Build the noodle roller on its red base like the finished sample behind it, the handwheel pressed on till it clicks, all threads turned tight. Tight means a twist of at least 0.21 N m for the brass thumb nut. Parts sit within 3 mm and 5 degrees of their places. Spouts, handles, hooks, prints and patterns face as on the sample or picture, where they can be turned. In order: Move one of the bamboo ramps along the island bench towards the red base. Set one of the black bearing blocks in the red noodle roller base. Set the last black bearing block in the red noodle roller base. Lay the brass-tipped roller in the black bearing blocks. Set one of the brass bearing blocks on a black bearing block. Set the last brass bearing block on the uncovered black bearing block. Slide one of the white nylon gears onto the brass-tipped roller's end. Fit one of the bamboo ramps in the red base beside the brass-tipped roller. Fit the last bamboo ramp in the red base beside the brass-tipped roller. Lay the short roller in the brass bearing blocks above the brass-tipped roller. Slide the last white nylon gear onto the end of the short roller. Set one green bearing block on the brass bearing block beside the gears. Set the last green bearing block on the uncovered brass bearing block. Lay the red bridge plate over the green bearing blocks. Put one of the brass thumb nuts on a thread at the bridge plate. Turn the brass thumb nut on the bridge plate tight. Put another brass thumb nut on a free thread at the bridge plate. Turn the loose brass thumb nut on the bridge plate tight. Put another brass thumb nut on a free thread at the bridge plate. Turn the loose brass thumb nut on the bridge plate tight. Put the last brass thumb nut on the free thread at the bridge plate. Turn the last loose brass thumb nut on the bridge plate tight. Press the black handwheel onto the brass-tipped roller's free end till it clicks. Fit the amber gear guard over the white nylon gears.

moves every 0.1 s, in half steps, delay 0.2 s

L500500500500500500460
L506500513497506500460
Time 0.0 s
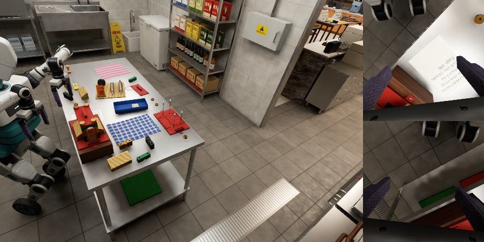C539 R313713469500600500511500599128e282657401 L323706540500600500511500599128e305652612

L516500536493514498460
L524500561490522495500
L530502580488528492467
L530502591485530489500
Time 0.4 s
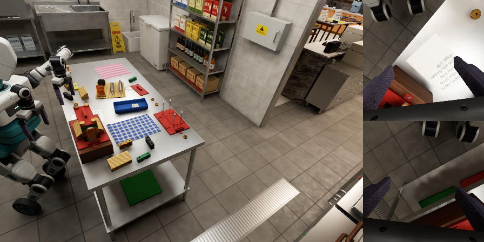C539 R313713469500600500511500599128e282657401 L326706547501600495521504598096e303657620

L522504595488530486500e438560581
L514508597492528485500e432552568
L508512597498528486500
L502518599502528487500
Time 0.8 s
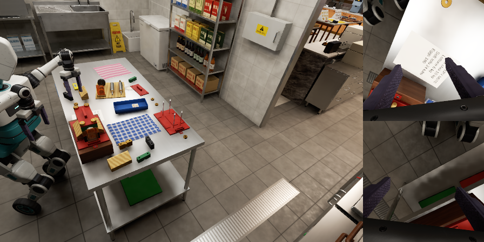C539 R313713469500600500511500599128e282657401 L331707568509598484543511589085e289670638

L495522600505526488500
L490526597508526488500
L483530595511526491500
L474536592513526497500
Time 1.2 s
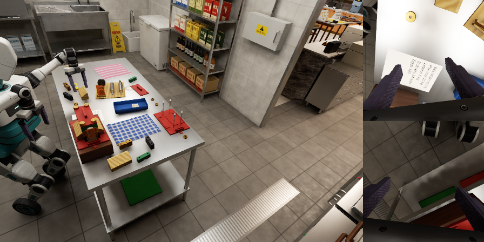C539 R313713469500600500511500599128e282657401 L330711587514598483560505580085e278680646

L466540589515528502500
L461544583516528510500
L458548577518526514500
L460546567516524515500
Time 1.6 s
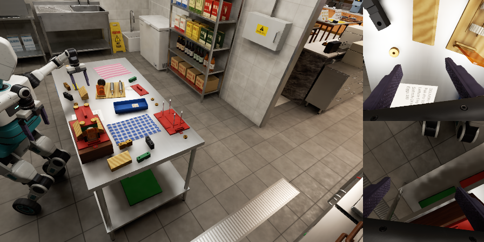C539 R313713469500600500511500599128e282657401 L323721609511599491577497564085e261693651

Re501500502 L465536554513520515500e470502502
L476524537509512511500e480492502
L490510516507506505500e491494502
L498502504
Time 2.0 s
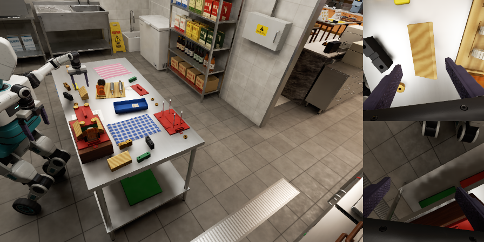C539 R313713469500600500511500599128e282657401 L315729622500600499585500552085e254695651

hold
hold
L500526503
L497552505497498500500
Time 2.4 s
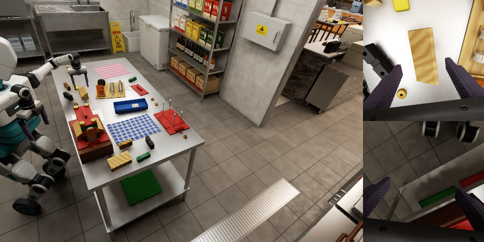C539 R313713469500600500511500599128e282657401 L315730622500600501586500551085e254695651

L495562504
L498562501
L500554500
L500538500
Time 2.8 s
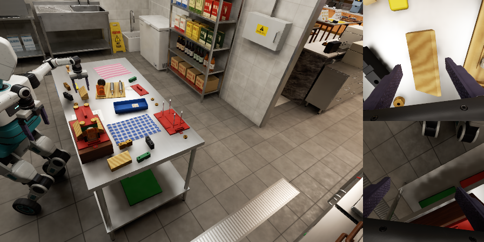C539 R313713469500600500511500599128e282657401 L314742623500600499585500552085e248696651

L500520500
L500506500
hold
L500498500500500500460
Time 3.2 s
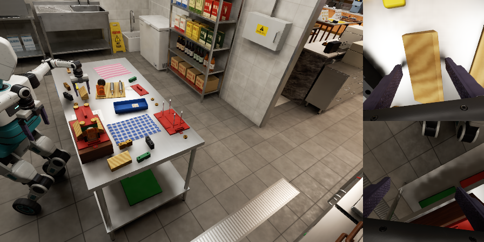C539 R313713469500600500511500599128e282657401 L314748623500600499586500552085e246696651

L500498500500500500460
L500500500500500500460
L500500500500500500460
L500500500500500500460
L500500500500500500490
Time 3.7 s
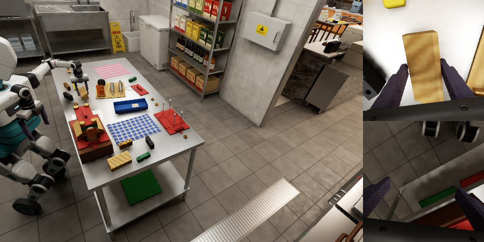C539 R313713469500600500511500599128e282657401 L314747623500600499586500552055e246696651

L500500500500500500490
L500500500500500500490
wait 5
L500474500
L505450496501498502500
L517444471501486502500
L530452447501472502500
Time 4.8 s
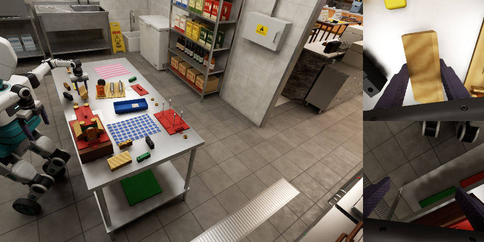C539 R313713469500600500511500599128e282657401 L315742623500600500585500552055e248695651

L542470426500462500500
L548486412500456500500
L550492408500452500500
L551494410500450500500
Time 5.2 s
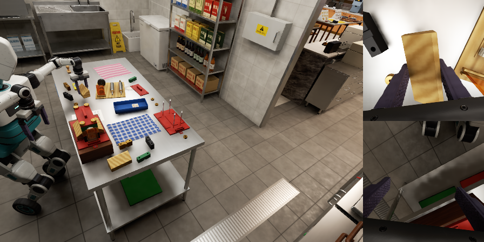C539 R313713469500600500511500599128e282657401 L323735608499600500568500573055e267691650

L556494416499448498500e587472466
L565494429499444498500e582476463
L576494457499440498500e569484463
L583502485500438500500e552486468
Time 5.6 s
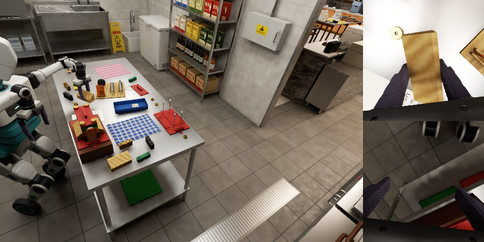C539 R313713469500600500511500599128e282657401 L336734589499600500534500594055e288686642

L590502517499438498500e540494473
L591502540500440497500e531498478
L587508551500444497500e525496480
L578514549502450499500
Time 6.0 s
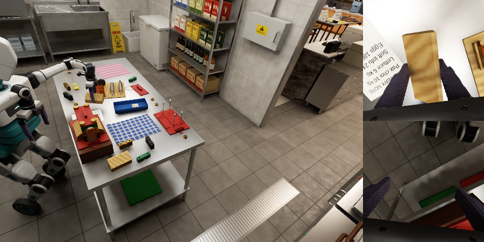C539 R313713469500600500511500599128e282657401 L355735591498600499488501599054e298685635

L550528533502468499500
L520540517
L505526509500496497500
L501508504
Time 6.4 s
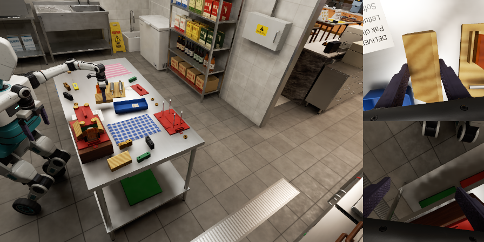C539 R313713469500600500511500599128e282657401 L367741598499600499464500593054e302686633

hold
hold
L497508500503502500500
L497516497
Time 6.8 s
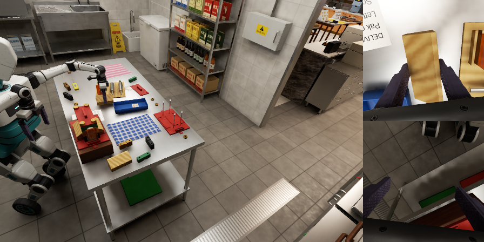C539 R313713469500600500511500599128e282657401 L367742598499600499463501593054e302687633

L499518498
L500514500
hold
hold
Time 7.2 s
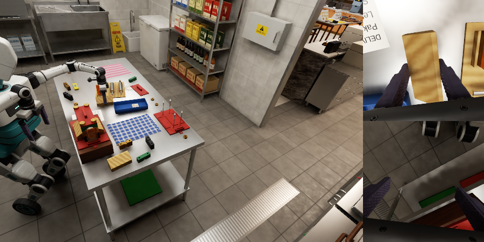C539 R313713469500600500511500599128e282657401 L367746598499600500464499593054e302688633

L500502500500500500526
hold
hold
hold
hold
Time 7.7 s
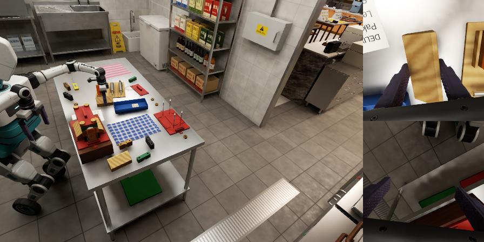C539 R313713469500600500511500599128e282657401 L367746598500600500464500593058e301688633

hold
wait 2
R500496500 L500496500
R500488500e500486500 L500486500e500484500
R500474500e500470500 L500474500e500470500
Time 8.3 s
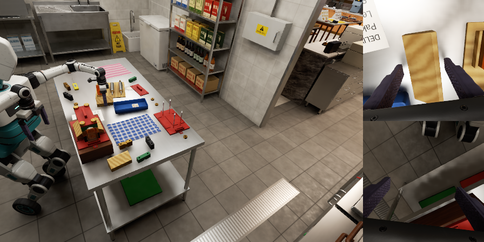C539 R313713468500600500511500599128e282657401 L367746598500600500464500593080e301688633

R500462500e500460500 L499462498e500462500
R500454500e500458500 L499454498e500458500
R500448500e498456501 L500448500e500454500
R500456500e500458500 L500456500e500458500
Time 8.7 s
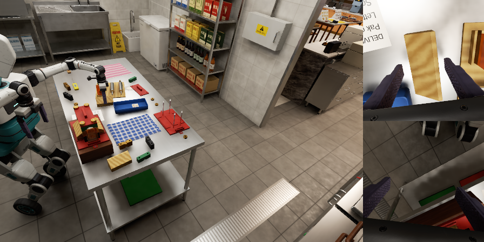C539 R313706468500600500511500599128e282649401 L367739597500600500464500593080e301680633

R500458500e500458500 L500458500e500460500
R500460500e500458500 L500460500e500460500
R500460500e500460500 L500460500e500458500
R500462500e500460500 L500460500e500460500
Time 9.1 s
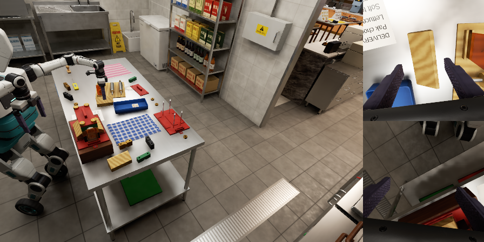C539 R313697468500600500511500599128e282642401 L367730597500600500464500593080e302673633

R500458500e500460500 L500458500e500460500
R500458500e500460500 L500460500e500460500
R500462500e500460500 L500462500e500460500
R500462500e500460500 L500462500e500460500
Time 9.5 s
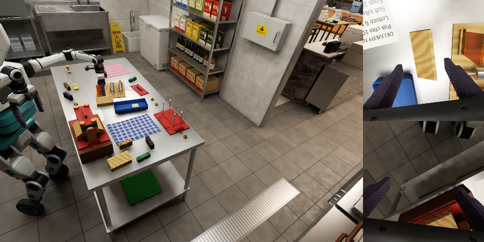C539 R313688468500600500511500599128e282633401 L367721598500600500464500593080e302664633

R500464500e500462500 L500464500e500460500
R500472500e502466499 L500472500e498464501
R500484500e502476499 L500484500e498476501
hold
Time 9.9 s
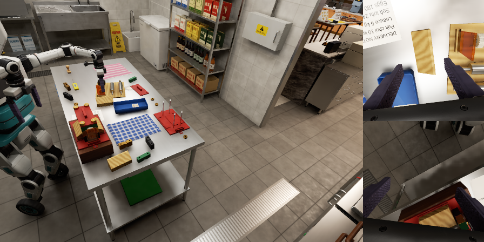C539 R313679468500600500511500599128e282624401 L367712598500600500464500593080e302655633

hold
hold
hold
R504502507 L486490478500504500500
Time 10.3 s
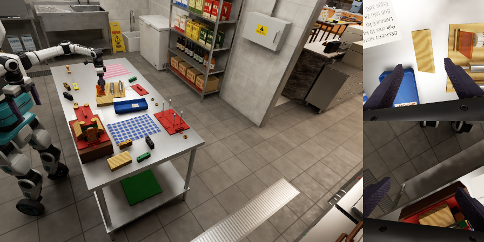C539 R313678468500600500511500599128e282621401 L367711598500600500464500593080e301652633

R509504513 L470480451500510500500
R513506518 L456474429500516500500
R516508521 L447470416500520500500
R517508522 L445466410500520500500
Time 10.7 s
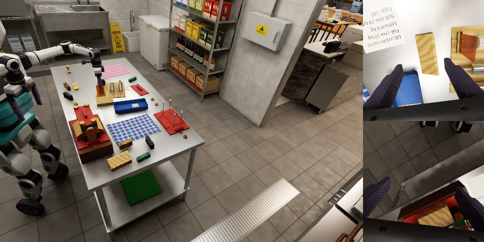C539 R315678470500600500511500599128e284621403 L362708590500600500469500595080e302651633

R517508522 L443468409498520501500
R517508522 L445468410498520501500e524478473
R517510525 L445468410498520501500e528474468
R517508525 L443468409498520501500e532474458
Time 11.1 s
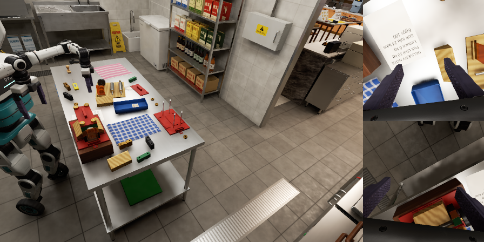C539 R318680475500600500511500599128e289621408 L350701571500600500484500599080e306647628

R517508522 L443468409498520501500e536474450
R516508521 L446466409498520501500e536472444
R516508521 L447468413498520501500
R514508519 L455474428498516501500
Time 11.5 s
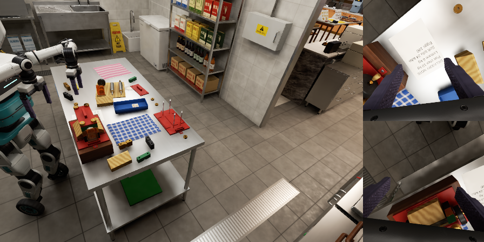C539 R322682481500600500511500599128e293621413 L338693550501600500499500600080e314641618

R510506515 L465480445498512501500
R505502509 L482490471
R503500503 L495496491498502501500
hold
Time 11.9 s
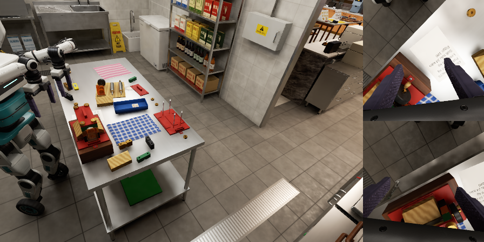C539 R325684484500600500511500599128e295621416 L329688536500600500511500599080e319637608

hold
hold
B500500495
B500500487
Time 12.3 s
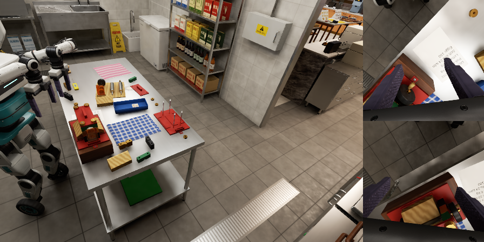C539 R325684485500600500511500599128e295621416 L329688536500600500511500599080e318637608

B500500477
L500500497 B500500468
R499500498 B500500460
R499500498 B500500452
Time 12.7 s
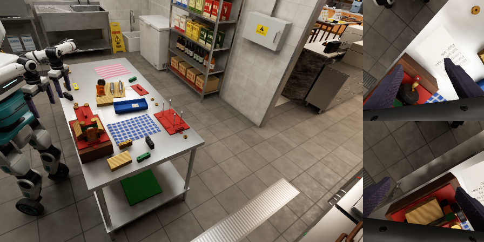C539 R323684480500600500516500599128e289621412 L330688531500600500516500599080e324637602

B500500445
B500500439
B500500433
R499500498 L499500498500502500500 B500500428
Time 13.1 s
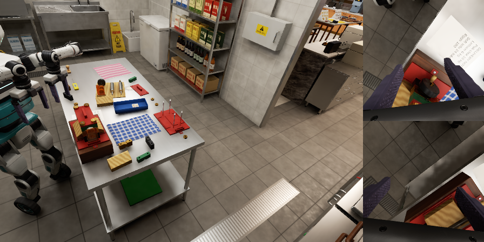C539 R316684466500600500532500595128e270621404 L331688515500600500531500595080e338637586

B500500425
B500500422
L500500500 B500500421
B500500421
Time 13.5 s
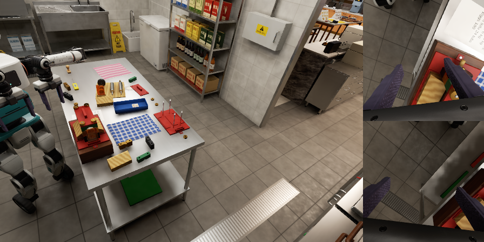C539 R305684451500600500549500587128e251621399 L329688496499600500550500587080e348637567

B500500421
B500500423
B500500426
B500500431
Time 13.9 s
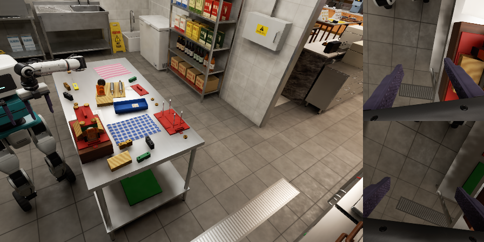C539 R285684433500600500571500570128e215621399 L320688470499600500571500570080e358637530

B500500436
B500500441
B500500448
B500500456
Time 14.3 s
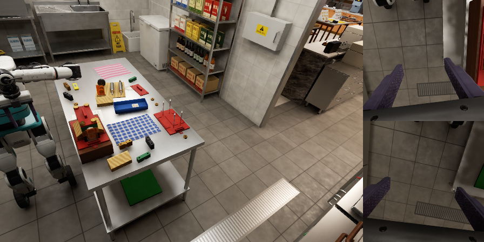C539 R267684424500600500584500554128e192621405 L309688453500600500584500554080e359637504

L501500502 B500500464
R503500500 B500500472
B500500482
B500500491
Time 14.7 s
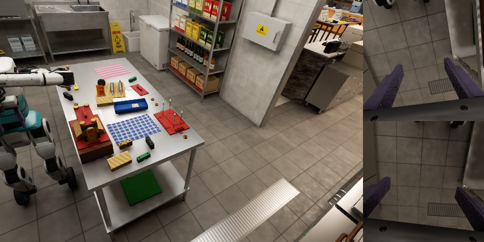C539 R254684421500600500591500542128e179621410 L300688444500600500591500542080e357637490

R501500502 L503500500500498500500 B502500498
B507500500
B514500500
B521500500
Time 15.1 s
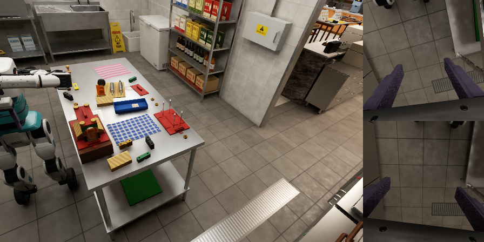C539 R252684420500600500592500540128e178621411 L299688442500600500591500540080e356637487

B528500500
B535500500
B541500500
B546500500
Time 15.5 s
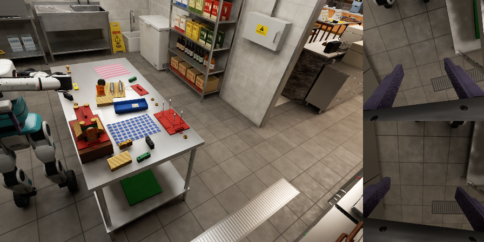C539 R257683410500600500592500540128e183621399 L303688433500600500591500541080e362637476

B551500499
B556500499
B560500500
B564500500
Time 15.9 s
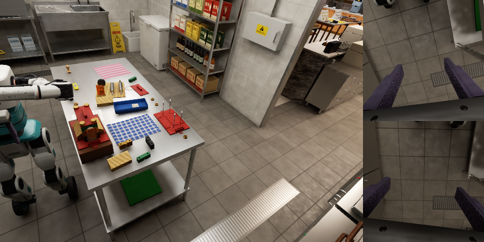C539 R265683391500600500592500540128e192621379 L311688413500600500591500541080e371637455

B566500500
B568500500
B570500500
B571500500
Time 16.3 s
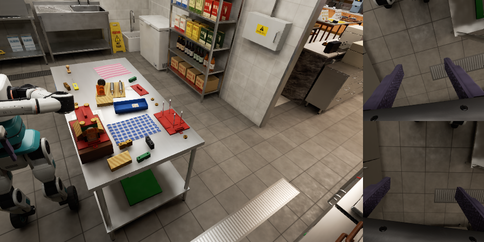C539 R277684364500600500592500540128e204621352 L323688387500600500591500541080e382637428

B571500499
B570500499
B568500500
B566500500
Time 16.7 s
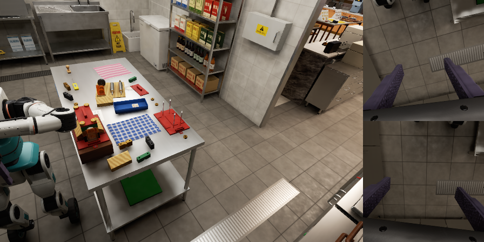C539 R289684335500600500592500540128e216621323 L336688357500600500591500541080e395637399

B564500500
B561500500
B557500500
B552500500
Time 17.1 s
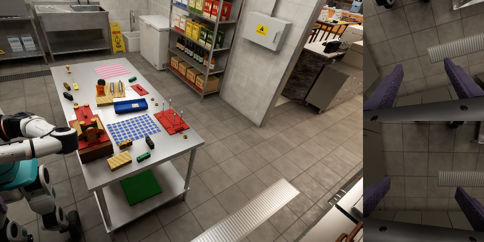C539 R301684308500600500592500540128e228621297 L347688331500600500591500541080e406637373

B547500500
B542500499
B536500499
B529500500
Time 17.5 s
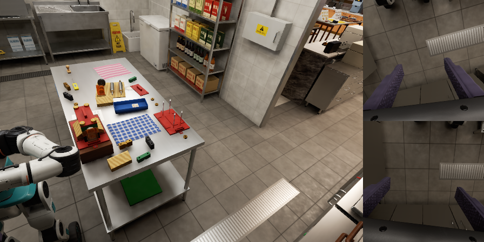C539 R309684290500600500592500540128e235621281 L355688312500600500591500541080e413637357

B522500500
B516500500
B509500500
B504500501
